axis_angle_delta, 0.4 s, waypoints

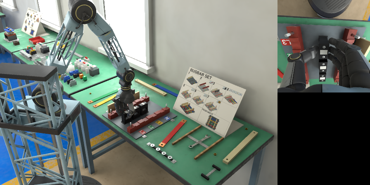R 302 -353 73, 4 6 -100, 58 81 7, 27, tips 0 -27 176, 30 23 178, 0 24 178, -30 23 179. Base. Camera -1123 -823 1066, 84 23 -49, 24 -97 -4

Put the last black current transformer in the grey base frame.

position: 0.0 0.1 0.3; gripper: 3.5; thumb: 0.0 -0.4 0.0; index: 0.0 0.7 0.0; middle: 0.0 0.6 0.0; ring: 0.0 0.6 0.0
